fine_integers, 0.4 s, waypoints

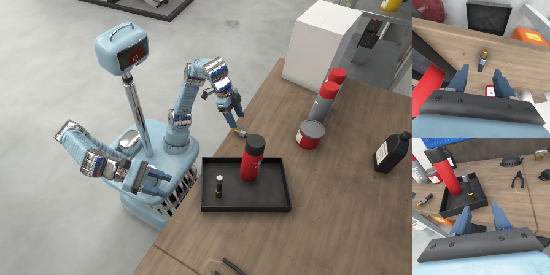R 391 -325 1031, 89 32 -34, 34 -94 0, 47. L 456 66 1006, 45 0 -89, 0 100 0, 56. Camera 713 -613 1781, -32 54 -78, 87 50 -1
39150,-32478,103052,-23827,-4118,-16759,4715,45552,6592,100583,-25,26711,-21,5585

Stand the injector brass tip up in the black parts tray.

39055,-32668,103051,-23856,-4140,-16727,4715,48724,6959,93747,-12,27389,21,5585
